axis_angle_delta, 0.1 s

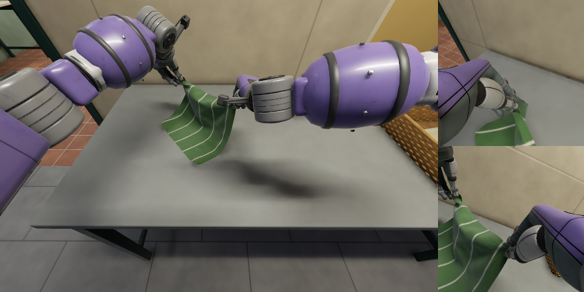R 602 -48 170, 40 21 -89, 92 -10 38, 0, tips 14 44 124, 20 53 126, 3 47 125, -12 47 121. L 763 143 171, 26 -36 -90, -66 -75 10, 0, tips 17 -46 125, 22 -56 127, 3 -51 127, -13 -47 122. Base. Head 0 49. Camera 178 0 465, 66 0 -75, 0 -100 0

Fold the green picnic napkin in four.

right position: 0.3 -0.2 -0.3; rotation: 0.41 -0.54 0.74 0.1; thumb: 0.3 1.4 -0.6; index: -0.1 -1.2 -0.4; middle: 0.1 -0.4 -0.1; ring: 0.0 0.0 0.0
left position: 0.4 -0.3 -0.3; rotation: -0.06 -0.92 0.39 0.2; thumb: 0.0 -1.6 -0.6; index: -0.2 1.5 -0.6; middle: 0.2 0.8 -0.4; ring: 0.0 -0.1 0.0
